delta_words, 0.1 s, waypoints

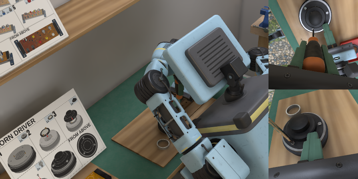R 75 1293 1552, -54 54 -65, -77 -1 64, 0. L 105 1158 1520, -1 100 -1, -30 1 96, 29. Base. Camera 1360, -4 60 80, 100 7 0

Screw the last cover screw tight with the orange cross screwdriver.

R down 7 tipaway 1 tipright 1 L left 1 down 4 cw 31 close 29 B500500500
